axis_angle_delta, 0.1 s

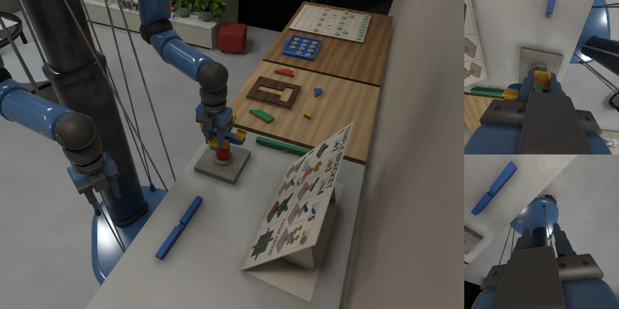R 277 -180 179, 0 0 -100, -19 -98 0, 46. L 314 169 165, 0 0 -100, -94 -33 0, 29. Base. Camera 833 -324 842, -47 52 -72, 73 68 2

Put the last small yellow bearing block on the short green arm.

right position: 0.0 0.0 0.0
left position: 0.0 0.0 0.0; gripper: 4.6
base: 0.0 0.0 0.0
